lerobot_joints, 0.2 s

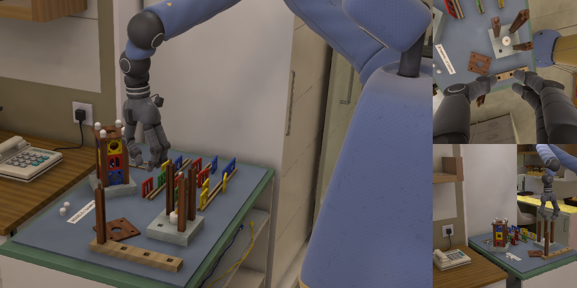R joints 121 12 -114 103 -69 31 2, 680 59 261, -10 -2 -99, -99 5 10, 31, tips 0 -27 177, 15 26 178, -15 26 178. Torso joints 649. Base. Camera -287 1128 930, 52 -75 -39, -81 -58 4
{"j1.pos": 120.7, "j2.pos": 12.3, "j3.pos": -113.6, "j4.pos": 103.4, "j5.pos": -68.7, "j6.pos": 31.0, "j7.pos": 2.3, "grip.pos": 20, "thumb_x.pos": 0.0, "thumb_y.pos": -27.3, "thumb_z.pos": 176.7, "index_x.pos": 15.2, "index_y.pos": 25.8, "index_z.pos": 177.9, "middle_x.pos": -15.2, "middle_y.pos": 25.8, "middle_z.pos": 177.7, "t1.pos": 649.2, "forward.pos": 0.0, "left.pos": 0.0, "turn_left.pos": 0.0}

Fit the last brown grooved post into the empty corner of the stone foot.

{"j1.pos": 119.0, "j2.pos": 8.1, "j3.pos": -112.3, "j4.pos": 97.4, "j5.pos": -69.3, "j6.pos": 28.6, "j7.pos": 14.0, "grip.pos": 20, "thumb_x.pos": 0.0, "thumb_y.pos": -26.7, "thumb_z.pos": 176.6, "index_x.pos": 15.2, "index_y.pos": 25.3, "index_z.pos": 177.9, "middle_x.pos": -15.2, "middle_y.pos": 25.8, "middle_z.pos": 177.6, "t1.pos": 648.7, "forward.pos": 0.0, "left.pos": 0.0, "turn_left.pos": 0.0}
